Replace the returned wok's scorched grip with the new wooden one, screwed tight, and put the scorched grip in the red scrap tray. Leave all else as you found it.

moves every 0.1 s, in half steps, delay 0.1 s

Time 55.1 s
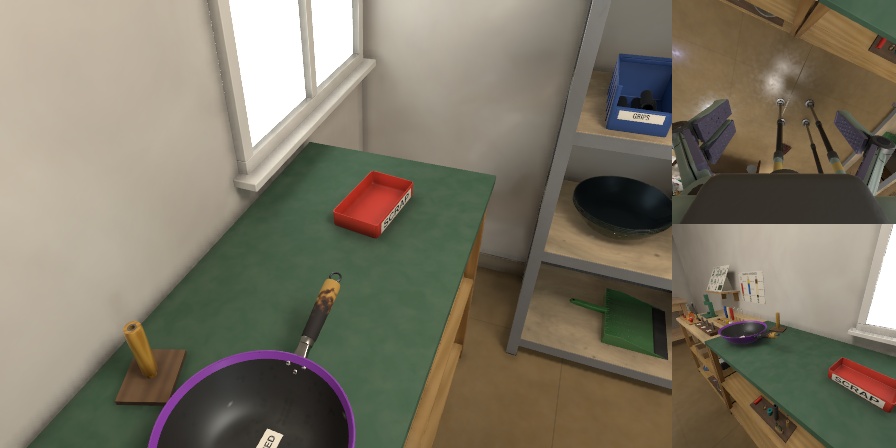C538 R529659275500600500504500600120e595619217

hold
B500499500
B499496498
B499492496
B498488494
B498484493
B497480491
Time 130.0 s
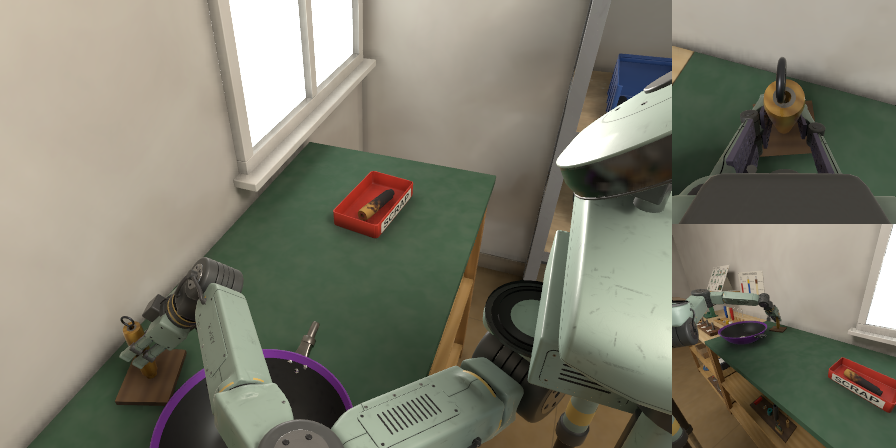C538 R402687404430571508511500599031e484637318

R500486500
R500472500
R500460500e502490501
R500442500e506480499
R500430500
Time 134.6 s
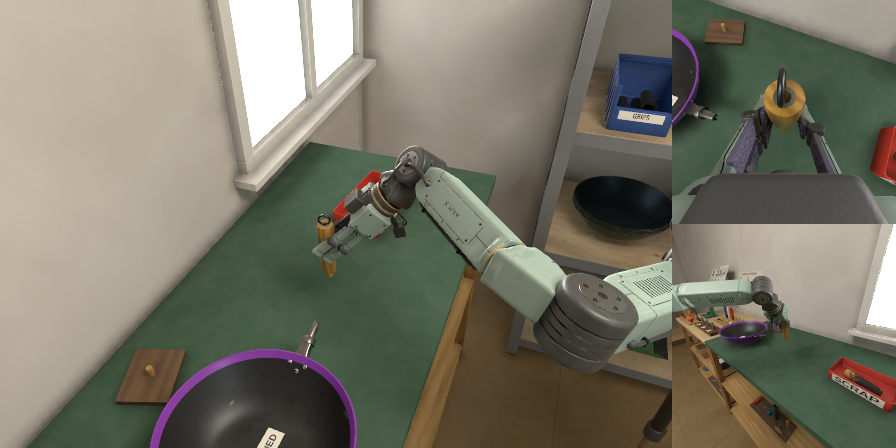C538 R488665446431572507500490600031e571628361

R505508496532462488500
R502508497535458488500
R505508496534456490500
R505506496534454490500
R505506496534452490500
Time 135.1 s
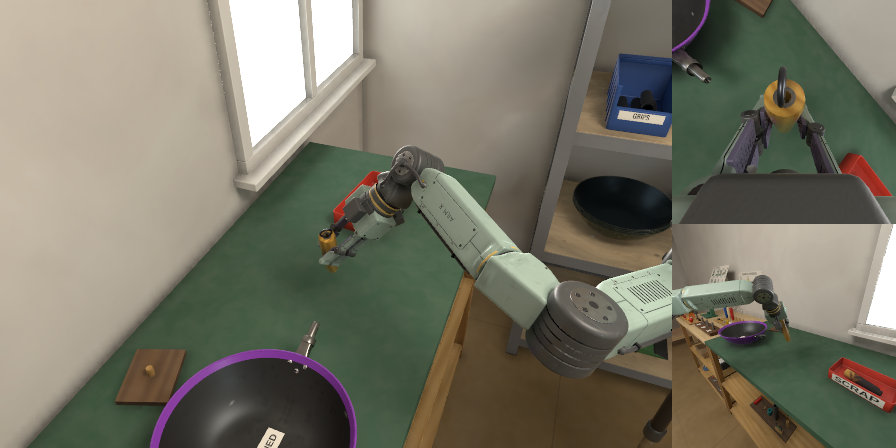C538 R490667445436577505463463585031e569632362

R502506497534452490500
R502506497533452491500
R502508497533450491500
R504506498533450491500e490522508
R504506498532450493500
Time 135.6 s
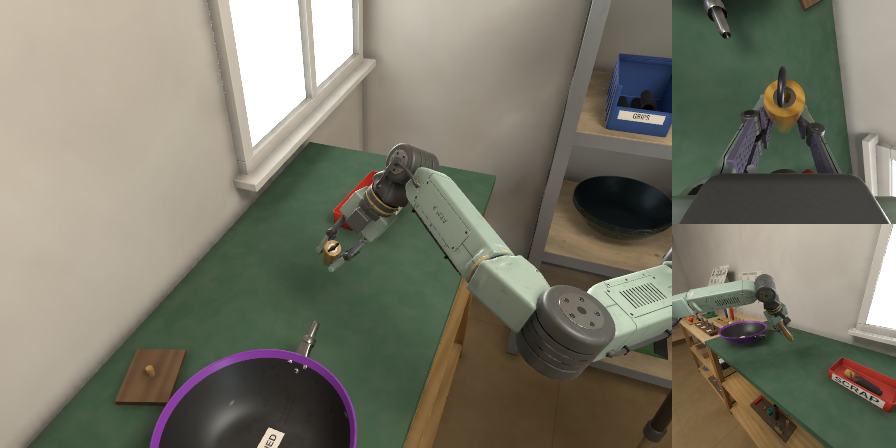C538 R490669444441581502429448547031e567636364

R504506498531450495500
R502506497531448495500
R502504497531448495500
R502506497529448496500
R502506497528448498500
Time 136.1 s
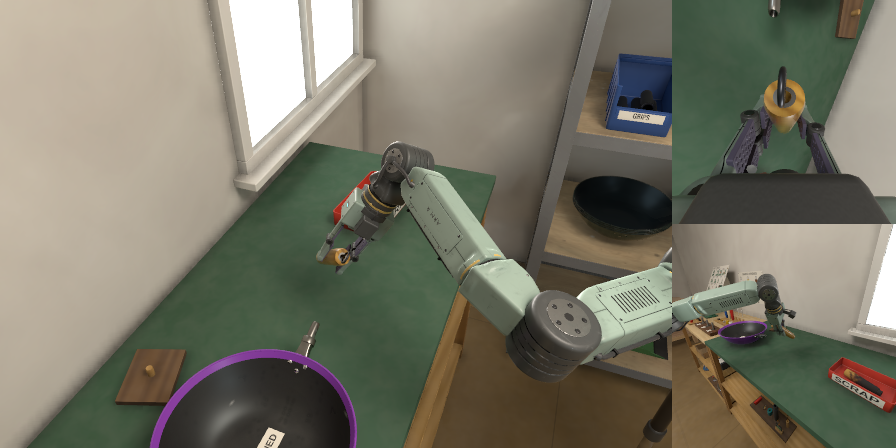C538 R491670444445584498417445496031e565640366

R504506498528448498500
R504504498528448498500
R502506497528446498500
R502506497527446499500e491520513
R502506497527446499500
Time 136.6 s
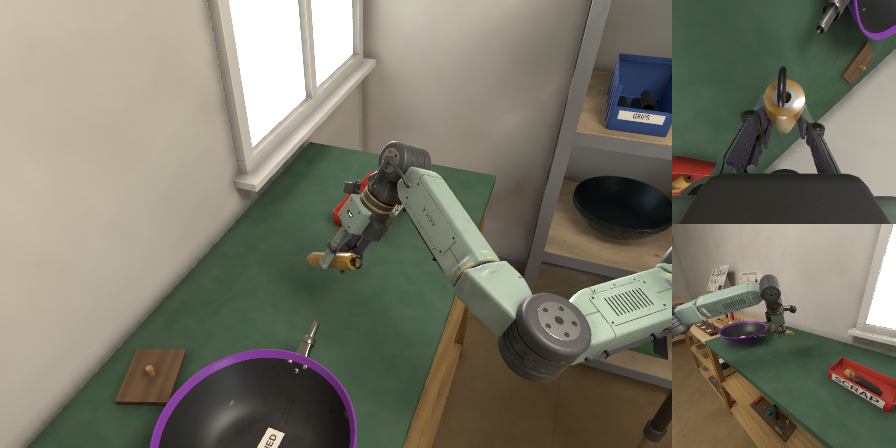C538 R492672443448585494430454446031e563644369

R501504498526446501500
R501504496525446503500
R502504497525446503500
R502506497525446503500
R502506497524446504500e498490506
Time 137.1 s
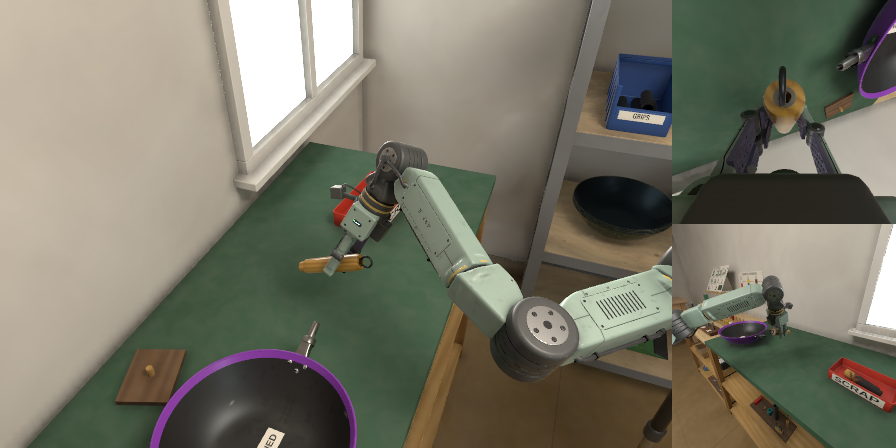C538 R492673442450586490466470411031e561647371

R502506497523446506500
R502504497524446507500e502480501
R502506497524446507500e503482500
R501504496524446507500
R501504496525446510500e500488503
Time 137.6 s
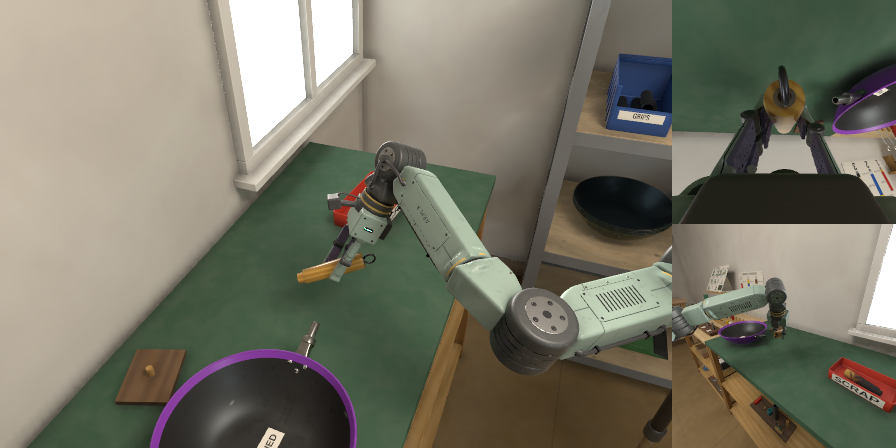C538 R493675441451586484514490402031e561644372

R501506496525446510500e502482501
R502504494524444512500
R502504497524446512500e499486509
R500506497522448513500e501482506
R501504496521446515500
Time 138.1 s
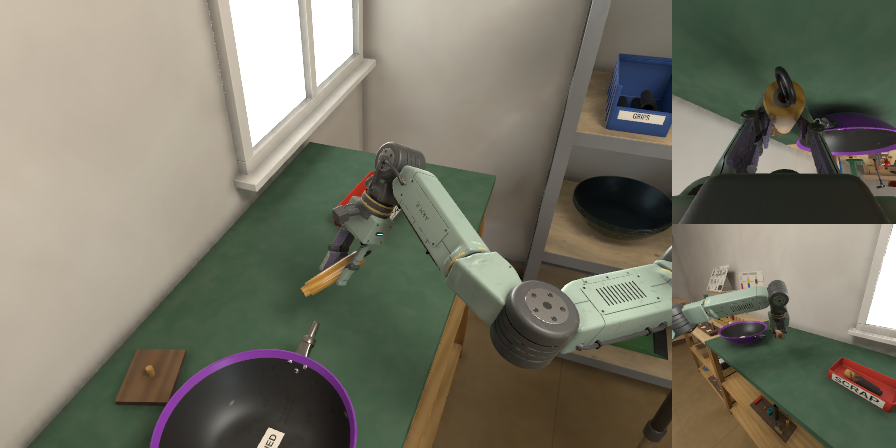C538 R493676440451585479558513420031e562640373

R502504494521448515500e500490503
R501506496523448516500e502482504
R500504493525448517500
R500506493522450518500
R500506493519458515500
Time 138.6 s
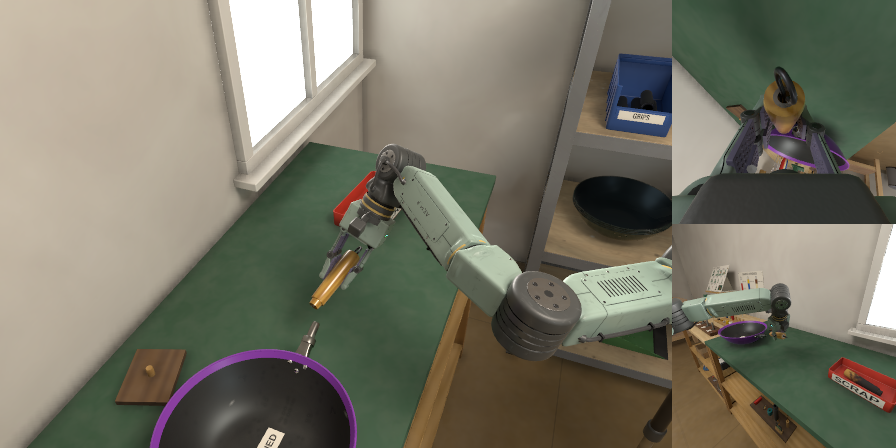C538 R493678438450582473583536458031e562639374

R499504494514468512500
R499502494510478510500
R498502496505486506500
R498502496503492502500
R498502496
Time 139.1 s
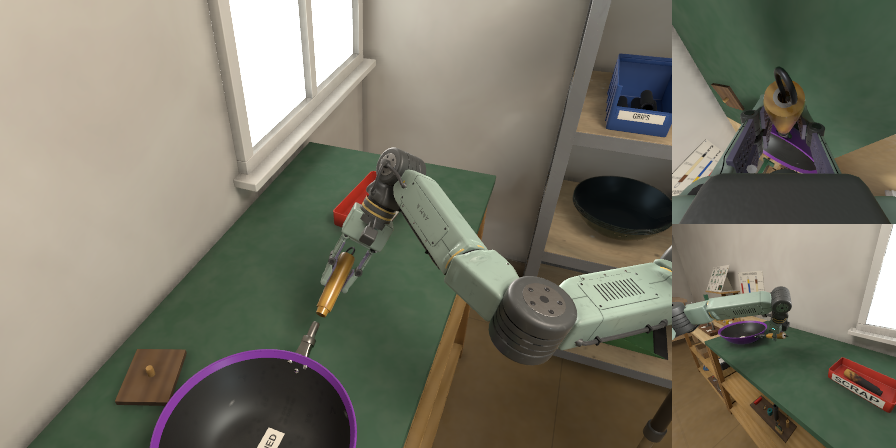C538 R492679437450581470586545477031e561641374

R500500497
hold
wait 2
R500500497
R496500495
R494502491
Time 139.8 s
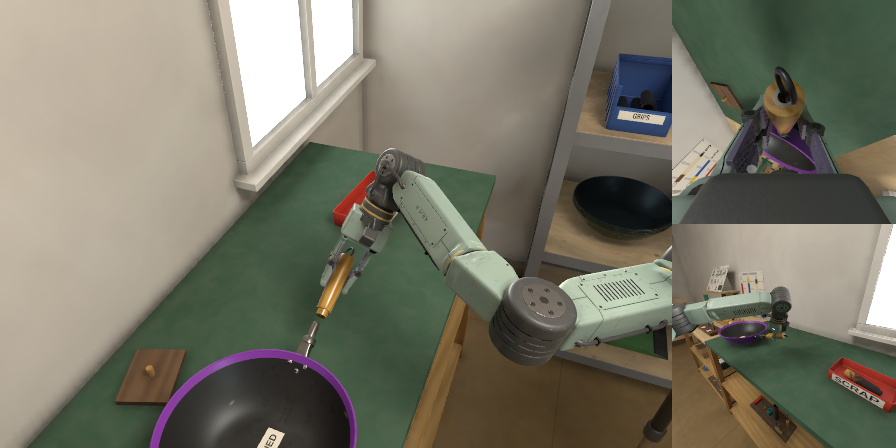C538 R492679436450581470586545478031e561641374

R492504487
R491504484499498502500
R491504484
R493504485
R493506483
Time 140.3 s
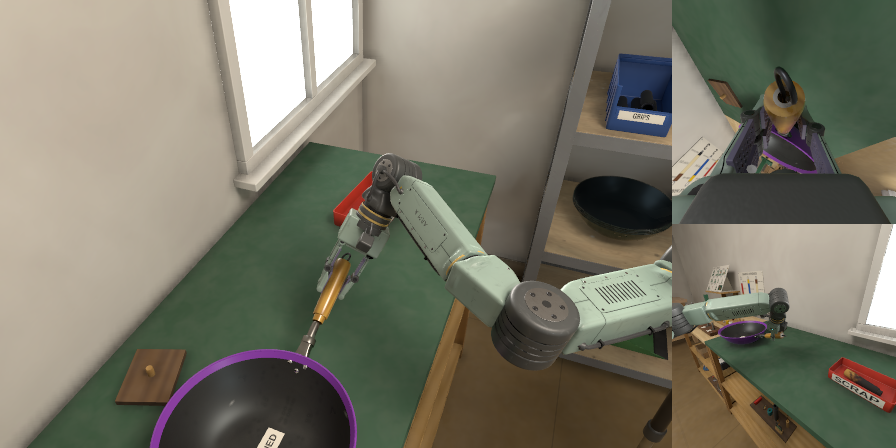C538 R490680433450581469586546478031e562642372

R490508476
R487510469
R486512468
R487510469
R492508480
